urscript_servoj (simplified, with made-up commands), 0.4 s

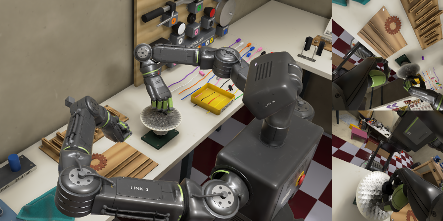R joints 95 19 -95 55 126 -112 -123, 493 -135 139, 0 -1 -100, -96 26 0, 23, tips 16 20 107, 17 72 108, 6 44 74, -10 40 66, -21 39 59. L joints 110 47 -107 98 139 -62 130, 467 66 225, -3 -98 -20, 11 -21 97, 0, tips 32 -78 94, 29 -110 121, 5 -40 64, -10 -37 59, -22 -38 55. Torso joints 371. Base. Camera -211 768 1067, 47 -62 -63, -77 -64 5
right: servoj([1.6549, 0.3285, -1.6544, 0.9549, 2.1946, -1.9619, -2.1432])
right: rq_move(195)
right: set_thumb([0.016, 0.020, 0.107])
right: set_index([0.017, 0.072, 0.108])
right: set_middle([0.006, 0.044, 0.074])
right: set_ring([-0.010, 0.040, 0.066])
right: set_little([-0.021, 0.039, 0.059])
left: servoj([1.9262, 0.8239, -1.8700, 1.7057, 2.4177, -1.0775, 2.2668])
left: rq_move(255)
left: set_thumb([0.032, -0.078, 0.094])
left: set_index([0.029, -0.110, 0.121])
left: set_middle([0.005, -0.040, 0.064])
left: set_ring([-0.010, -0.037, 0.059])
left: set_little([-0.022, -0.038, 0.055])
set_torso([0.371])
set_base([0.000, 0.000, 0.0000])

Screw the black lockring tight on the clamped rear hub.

right: servoj([1.6730, 0.3503, -1.6910, 0.9728, 2.2419, -1.9112, -2.0917])
right: rq_move(241)
right: set_thumb([0.017, 0.032, 0.103])
right: set_index([0.019, 0.059, 0.103])
right: set_middle([0.006, 0.044, 0.068])
right: set_ring([-0.010, 0.040, 0.060])
right: set_little([-0.020, 0.039, 0.056])
left: servoj([1.9274, 0.8232, -1.8695, 1.7049, 2.4184, -1.0786, 2.2677])
left: set_index([0.029, -0.109, 0.122])
left: set_ring([-0.010, -0.038, 0.059])
left: set_little([-0.022, -0.037, 0.055])
set_base([0.000, 0.000, 0.0003])
